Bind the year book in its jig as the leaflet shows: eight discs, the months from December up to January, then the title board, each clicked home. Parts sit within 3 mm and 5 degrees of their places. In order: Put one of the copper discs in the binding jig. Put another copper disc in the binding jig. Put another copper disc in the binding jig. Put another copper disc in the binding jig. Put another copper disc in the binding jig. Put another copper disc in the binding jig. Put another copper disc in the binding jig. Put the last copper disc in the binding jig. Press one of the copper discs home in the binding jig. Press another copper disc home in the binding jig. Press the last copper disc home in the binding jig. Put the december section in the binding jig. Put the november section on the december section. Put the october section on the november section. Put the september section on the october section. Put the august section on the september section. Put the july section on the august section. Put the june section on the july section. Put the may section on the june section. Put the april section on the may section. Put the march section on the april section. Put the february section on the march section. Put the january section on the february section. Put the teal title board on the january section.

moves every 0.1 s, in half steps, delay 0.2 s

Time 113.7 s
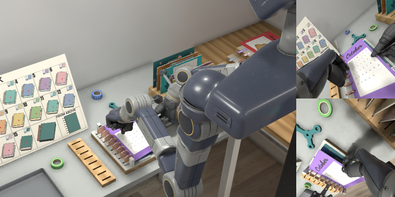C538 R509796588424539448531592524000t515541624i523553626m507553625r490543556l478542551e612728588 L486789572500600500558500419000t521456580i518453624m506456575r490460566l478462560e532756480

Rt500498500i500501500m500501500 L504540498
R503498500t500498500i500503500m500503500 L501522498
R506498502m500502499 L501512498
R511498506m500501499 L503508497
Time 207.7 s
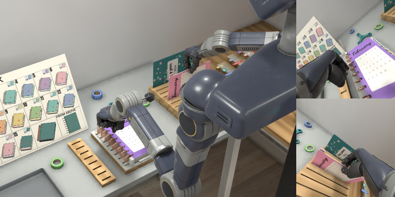C538 R551772648494599508442490581000t515539624i524553626m506553625r490540566l479539559e643706599 L479783566499600500558500418000t521456580i517452624m506456575r490460566l478462560e531755480

Rt502519492i497492496m500493495r500500497
R500490497498500499500t502519492i497491496r500500497l501500497
R501478496497500497500r500500497e491476511
R500464497492500494500t502517493r500500497l501500498
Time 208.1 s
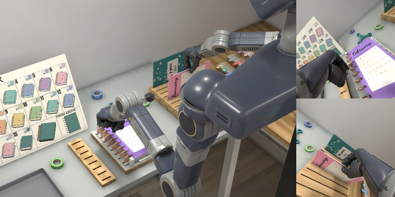C538 R551772648494600508442490581000t515541623i523553625m507553624r490540563l479539557e643706599 L479783567499600500558500418000t521456580i517452624m506456575r490460566l478462560e531755480

R500452500488500490500r500500497l500500498
R497430497491500492500r500500497l500500498
R495406493495500496500e496446512
R493392489r500501497l500501498e497440510
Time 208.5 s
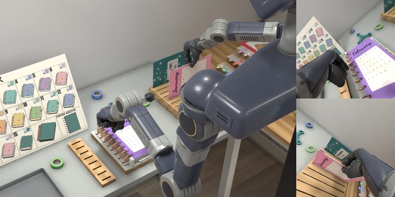C538 R551761648499600501442499581000t515541623i523552625m507553624r490540560l479540554e641697602 L479783567499600500558500418000t521456580i517452624m506456575r490460566l478462560e531755480

R493388489e496440507
R489396486498504499500e487444507
R481408476493508496500r499501499l500501499e472450506
R469434462485518493500e452456508
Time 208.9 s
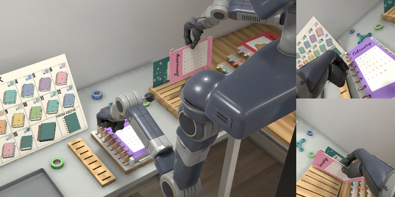C538 R549738646500600500443500582000t515541623i523552625m507553624r490541557l479540552e641683604 L479783566499600500558500418000t521456580i517452624m506456575r490460566l478462560e531756480

R459470449476532491500
R453496441470540489500r500501499l500501499
R451504437470542486500
R454510437469542488500e410500496
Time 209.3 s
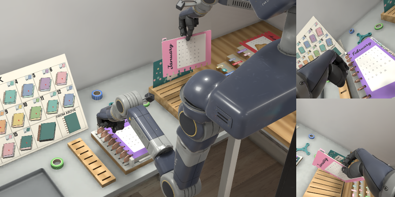C538 R541729635504598483462518591000t515541623i523552625m507553624r490541557l478542552e627677606 L479783566499600500558500418000t521456580i517452624m506456575r490460566l478462560e531755480

R457518436468542492500e421506492
R458530437467540496500e434518490
R460538439469540500500 Le497502503
R461544440469542503500
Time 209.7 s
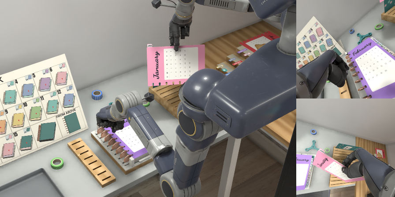C538 R530734620501591458494542590000t515541623i523552625m507553624r490542556l478542551e610678604 L479783566499600500558500418000t521456580i517452624m506456575r490460566l478462560e531756480

R462548438468542505500
R467554439467540506500
R469556444467540506500
R473560447470542509500
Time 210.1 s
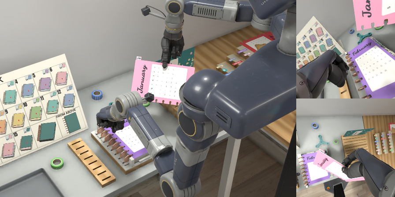C538 R521744607481577439519564575000t515541623i523552625m507553624r490542556l478542551e603688603 L478783566499600500558500418000t521456580i517452624m506456575r490460566l478462560e531755480

R478562454472542516500
R483564458474540520500
R484568459474540520500e535574485
R486570460474542520500i499492497m499492497r500501500e539574480
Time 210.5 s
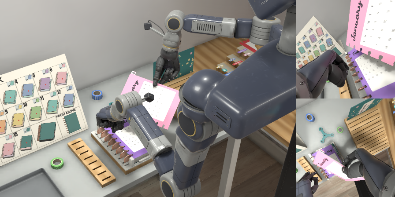C538 R514758596453559434532581550000t515541623i523552625m507553624r490542556l478542551e607703601 L478783566499600500558500418000t521456580i517452624m506456575r490460566l478462560e531755480

R488572461475542521500e541578472
R490566468480534518500e532568470
R494558479487520513500e516550474
R498542490495510506500
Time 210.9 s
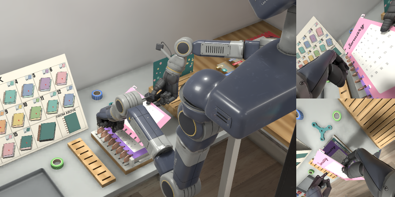C538 R509773588427538443530592524000t515541623i524552625m507553625r490543556l478542551e615719595 L479783566499600500558501418000t521456580i517452624m506456575r490460566l478462560e531755480

hold
R501502498
R501498498
hold
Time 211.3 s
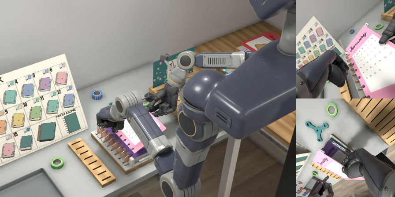C538 R509778587424535445528594520000t515540623i524552625m507553625r490543556l478542551e616723593 L478783566499600500558500418000t521456580i517452624m506456575r490460566l478462560e531755480

R498506496499500502500
R495524493496500499500
R497530495
R503524497498498499500
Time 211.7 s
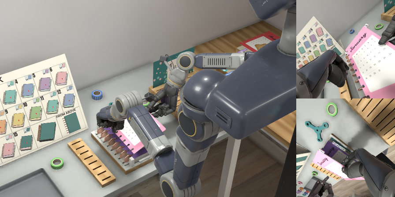C538 R508781587424534445529594519000t515540623i524552625m507553625r490543556l478542551e614724592 L479783566499600500558501418000t521456580i517452624m506456575r490460566l478462560e531755480

R504512501
R502504501
R499500502
R497500503
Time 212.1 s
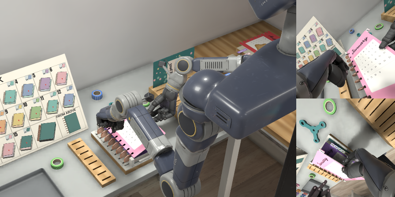C538 R508785587425534444529594518000t515541623i524552625m507553625r490543556l478542551e613726591 L478783566499600500558500418000t521456580i517452624m506456575r490460566l478462560e531755480

R499500504
R500500503t503518493i498493497m498492495
R502500501 L506502502
R504502495 L515508507
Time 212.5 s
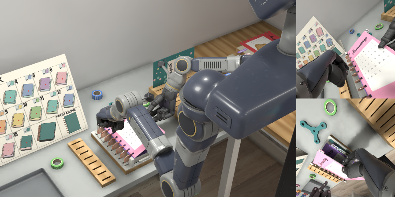C538 R507785588425534444529594518000t515540623i524552625m506553625r490543556l478542551e612725591 L478783566499600500558500418000t521456580i517452624m506456575r490460566l478462560e531755480

R507510495501502498500 L523512513
R505518497503502497500m500493497 L526514516
R504524498504500495500 L526516516
R504526498505498494500 L524514515
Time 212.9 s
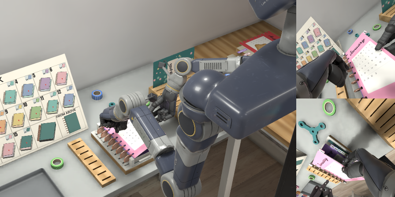C538 R508787588425536445530593519000t515541623i524552625m505553624r490543556l478542551e613726590 L483785569499600500558500418000t521456580i517452624m506456575r490460566l478462560e531755480

R503518500504500495500 L518508510
R501508498t502516493m500491495 L507504504
hold
hold
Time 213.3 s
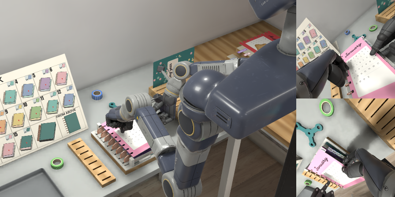C538 R508791588426539446533592521000t515541623i524553625m505553625r490543556l478542551e611727589 L486788572499600500558500418000t521456580i517452624m506456575r490460566l478462560e532755480

hold
Rt501509497i499496499m500496498 L503508500
Rt500501500i500500501m500501500 L504518501500498497500
Rt500499500i500501500m500502500 L503520500
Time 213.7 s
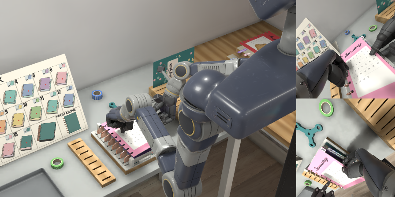C538 R509792588426539446533592521000t515541623i524553625m505553625r490543556l478542551e611727589 L486789572499600500558501418000t521456580i517452624m506456575r490460566l478462560e532755480

R503500497i500501499 L500516500500500500500
R506500499 L500512497
R510500503 L500508497i499497501
R520498511e511494506 L500508497
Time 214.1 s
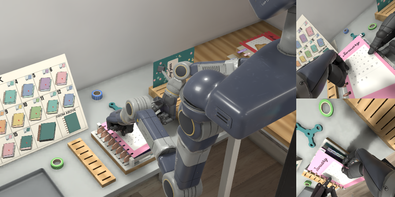C538 R509792588426539446533592521001t515539624i525555625m505555625r490543556l478542551e611727589 L487792572500600500558500419000t521456580i517453624m506456575r490460566l478462560e532756480

R525490517501496498500 L500508497
R522458518507484495500m500498499 L501510496
R517430517513470490500i500501500m500499500r500499502l500499501 L501510496
R514418521520462488500t500499500i499501500m501501500l500498503 L501512496
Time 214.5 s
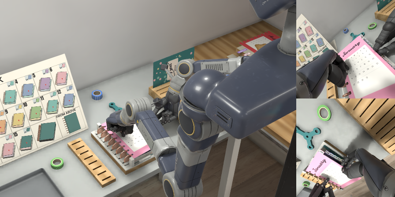C538 R514788591430542442534591525000t515540623i525555625m505555625r490543556l478542551e614724592 L486793572500600500558500419000t521456580i517453624m506456575r490460566l478462560e532755480

R513420526524458486500t500498501r500498506l501498506e472428534 L501508496
R512428536530456486500r500499504l501499503 L503498497
R514434543533454485500l500500502 L501482496
R516436544535452485500r500500502l500500502 L494460492i500497501
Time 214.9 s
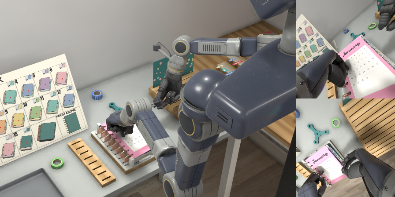C538 R518772598455560434531580551003t515538624i524556625m506556625r490541561l478540556e609709599 L487793572500600500558500419000t521456580i517452624m506456575r490460566l478462560e532755480

R515438545535452485500 L484450485i500502500
R515444548535452485500r500500502e475440505 L467458473
R516454557537454489500r500500502l500500502e485446506 L458474466
R518466576540456499500r500500502e508460509 L472488477
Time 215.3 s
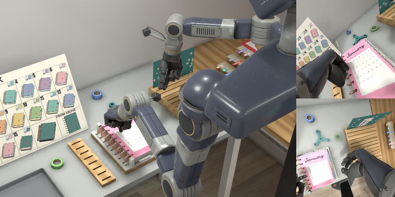C538 R522759609487581442514559579003t515538624i524556625m506556625r490541563l478540558e603695602 L482784569500600500558500419000t521456580i517451625m506456575r490460566l478462560e531755481

R522478600541456507500r500500502e532476511
R524488613541456510500l501499501e541490510
R526494617541458513500e546498509 L503498500
R525498615541458513500e545506508
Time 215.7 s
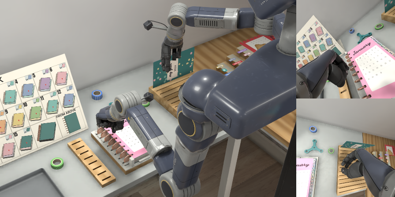C538 R527754631501595468483532593003t515538624i524556625m506556625r490541566l478540559e609688604 L478783566500600500558500419000t521456580i517452625m506456575r490460566l478462560e530755481

R523498617541458513500e546514504
R524502613541458513500e543522501
R525510603538462513500e534528499
R523528567524476509500
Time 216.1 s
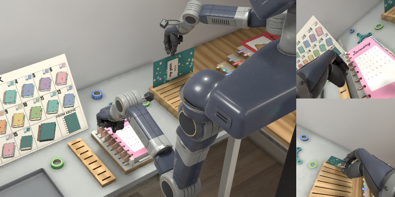C538 R532754659498600498451501587003t515538624i524556625m506556625r490541566l479539560e619690605 L479783566500600500558500419000t521456580i517452625m506456575r490460566l478462560e530755481

R519538531509492505500
R511526509
R503508500
hold
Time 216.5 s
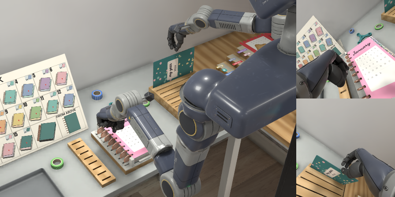C538 R536761669494599508442490581003t515538624i524556625m506556625r490541566l479539560e622696604 L479783567500600500558500419000t521456580i517452625m506456575r490460566l478462560e530755481

hold
hold
hold
R500510497
R500522497
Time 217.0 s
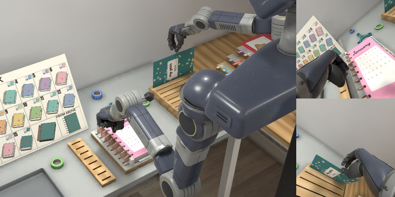C538 R536761669494599508442490581003t515538624i524556625m506556625r490541566l479539560e622696604 L479783566500600500558500419000t521456580i517452625m506456575r490460566l478462560e530755481

R500524497
R500520497
R501516496
R502512494
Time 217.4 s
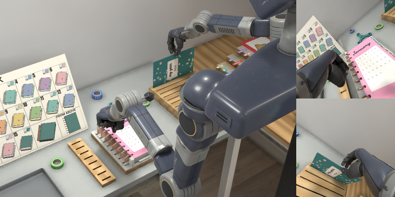C538 R536766669494599508442490581003t515538624i524556625m506556625r490541566l479539560e620699604 L479783566500600500558500419000t521456580i517452625m506456575r490460566l478462560e530755481

R504512495
R504510495
R501504496
hold
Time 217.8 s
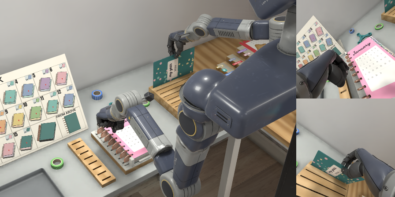C538 R536769669494599508442490581003t515538624i524556625m506556625r490541566l479539560e620701603 L479783566500600500558500419000t521456580i517452625m506456575r490460566l478462560e530755481

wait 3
Rt500505500i500496500m500496500
hold
Rt500505500i500495500m500496500
Rt501505498i499499499m500499499
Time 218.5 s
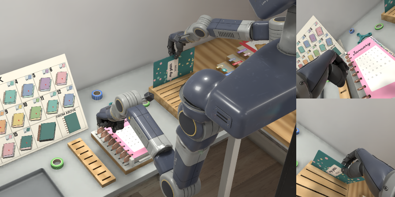C538 R536769669494599508442490581000t515539625i524554626m506554625r490541566l479539560e620701603 L479783566500600500558500419000t521456580i517452625m506456575r490460566l478462560e530755481

Rt502513495i498495498m500496497r500500498l500500498
Rt502520491i498492496m500493495r500500497
R501492496498500499500t502520492i498491496m499491496l501500497
R501478496495500496500i498490495m499491495r500500497
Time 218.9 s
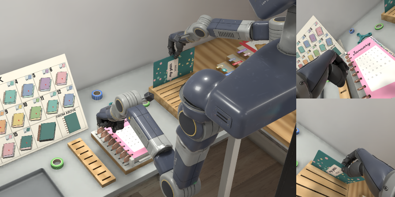C538 R536769669494599508442490581000t515542624i523554625m507554625r490541564l479539558e620701603 L479783566500600500558500419000t521456580i517452625m506456575r490460566l478462560e530755481

R501462496492500494500i498490496r500500497l501501497e488474506
R501450498489500491500e479466506
R498430499491500492500m499491496r500500497l500500498e482462506
R495406493495500496500l500500498e495454506
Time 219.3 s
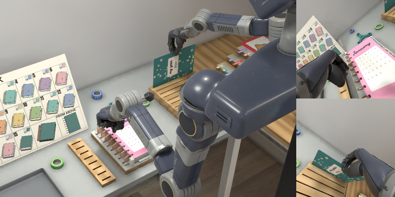C538 R537762669498600502442497581000t515542624i524553625m506553624r490541561l479540555e618696604 L479783566500600500558500419000t521456580i517452625m506456575r490460566l478462560e530755481

R493392489r500501497l500500498e501448506
R495388491e499444504
R491396482497504500500l500501498
R486408470493508496500r499501498
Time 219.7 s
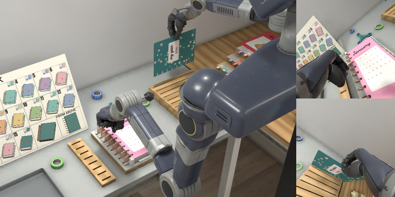C538 R535740667500600501442499581000t515541624i524553625m506553625r491541558l479540553e619684606 L479783566500600500558500419000t521456580i517452625m506456575r490460566l478462560e530755481

R479434452485518493500
R475470433476532491500
R469494421470540489500r500501499l500501499e432478488
R469504415470542486500e429482483
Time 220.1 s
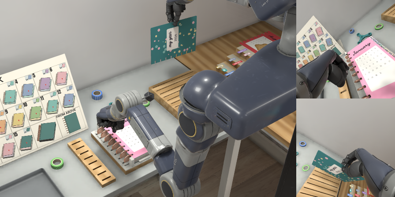C538 R531726657503599489455511589000t515541624i524553625m506553625r490542556l478541551e613675605 L479783566500600500558500419000t521456580i517452625m506456575r490460566l478462560e530756481

R471510415469542488500e436496481
R473518416468540492500e439510484
R474528417467540496500e452520486
R477538417466540501500e468528492
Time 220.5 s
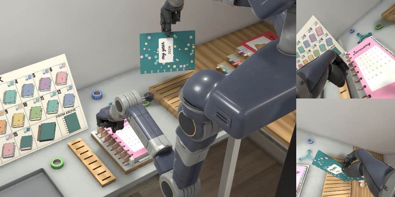C538 R524728638503593464487536592000t515541624i524553625m506553625r490543555l478542551e600674602 L479783566500600500558500419000t521456580i517452625m506456575r490460566l478462560e530755481

R482546418466542503500e481536498
R482550418466542503500e491540498 Le496502502
R482552421466540503500e494544498
R484556425467540506500e504550501
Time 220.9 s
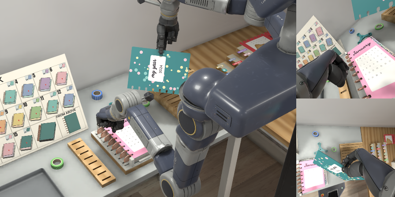C538 R518738619486581443514559580000t515541624i524553625m506553625r490543555l478542551e597681601 L479783566500600500558500419000t521456580i517452625m506456575r490460566l478462560e530755480

R487558430468542510500
R492560437472542516500
R497564441474542520500
R499566445472542521500
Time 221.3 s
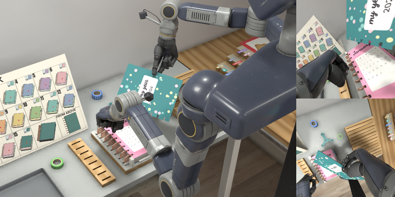C538 R513751603461564434530577556000t515541624i524553625m506553625r490543555l478542551e602694602 L478783566500600500558500419000t521456580i517452625m506456575r490460566l478462560e530756481

R499568448474540520500
R498568449474540520500e550576479
R496564458479534516500
R496556476488522511500
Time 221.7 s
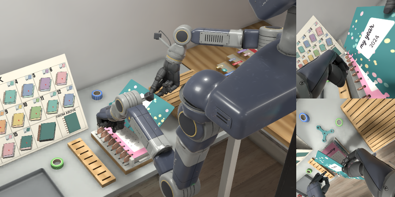C538 R511765591432542440531591529000t515541624i524553625m506553625r490543555l478542551e615712599 L479783566500600500558500419000t521456580i517452625m506456575r490460566l478462560e530755481

R497540487495510506500
R501518496
hold
R501498498500500500500
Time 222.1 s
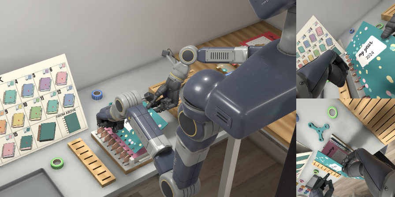C538 R510774588424534445528594520000t515541624i524553625m506553625r490543555l478542551e618719595 L479783566500600500558500419000t521456580i517452625m506456575r490460566l478462560e530755481

R501498498
R498504496
R494516492496500499500
R495524493
R503522500
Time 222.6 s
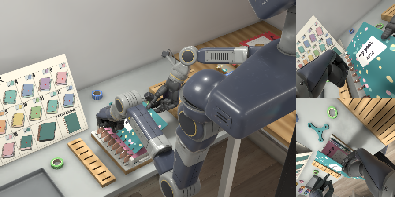C538 R510775588424534445528594520000t515541624i524553625m506553625r490543555l478542551e616720595 L479783566500600500558500419000t521456580i517452625m506456575r490460566l478462560e530755481

R505514504
R503506503
R499500502
R497498503
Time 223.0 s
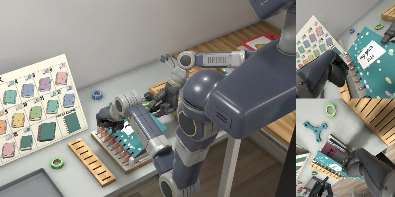C538 R509779588424534445529594518000t515541624i524553625m506553625r490543555l478542551e616722593 L479783566500600500558500419000t521456580i517452625m506456575r490460566l478462560e530755481

R499500502
R499500502
R502502501
R505504497
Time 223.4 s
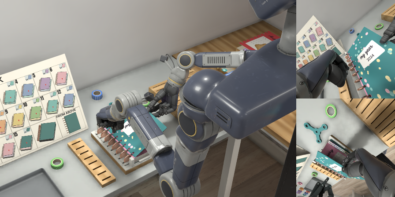C538 R509780589424534445529594518000t515541624i524553625m506553625r490543555l478542551e615722593 L479783566500600500558500419000t521456580i517452625m506456575r490460566l478462560e530755481

R509510495501500498500e500498503
R510516498
R507520504501500498500 L506502502
R506522502503500497500 L514506509
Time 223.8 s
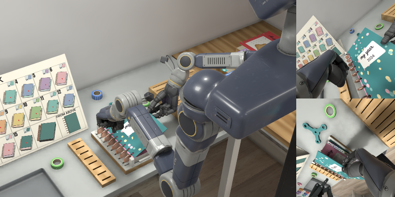C538 R510782589424535445529594519000t515541624i524553625m506553625r490543555l478542551e616722593 L479783566500600500558500419000t521456580i517452625m506456575r490460566l478462560e530755481

R504522501503500497500 L521512512
R506522499503500497500 L524514515
R503522500503500497500 L526514516
R503522500503500497500 L524512515
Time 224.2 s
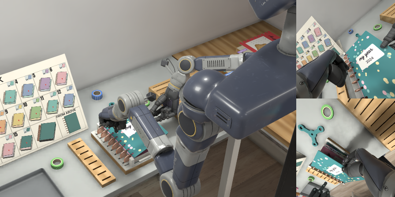C538 R511787590425537445531593520000t515541624i524553625m506553625r490543555l478542551e615724592 L482785569500600500558500419000t521456580i517452625m506456575r490460566l478462560e531755481

R501516498 L518508510
R501506498501500498500
hold
hold
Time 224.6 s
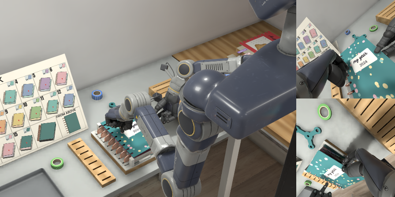C538 R511791590425539446532592521000t515542624i524553625m506554625r490543555l478542551e613725591 L486787572500600500558500419000t521456580i517452625m506456575r490460566l478462560e531755481

hold
Rt501510496i498495498m500495497 L503510500502500501500
Rt501500500i500499500m500499500 L504520501
Rt500498500i500501500m500501500 L503522500
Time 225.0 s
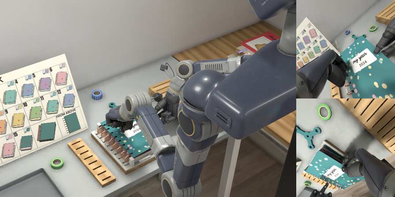C538 R511791590426539446533592521000t515542624i524553625m506554625r490543555l478542551e613725592 L486788572500600500558500419000t521456580i517452625m506456575r490460566l478462560e531756480

R503500500t500497500i500502500m500503500 L501516498
R506500502t500497500i500504500m500504500 L500510497
R509498505t500497500i500503499 L500508497i500501500
R516496508m500501499 L500506497
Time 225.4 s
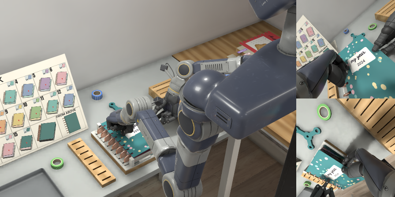C538 R512792590426539446533592521004t515538624i524557626m506558626r490543555l478542551e614725591 L486792572500600500558500419000t521456580i517452624m506456575r490460566l478462560e532756480

R523492513501498498500 L500508497i500499500
R521466515507486495500t500499500r500500501e505470519 L500508497
R517436514512472492500r500499502l500499501e490448531 L501510496
R520424514514468489500r500498506l501498505e490442531 L501510496
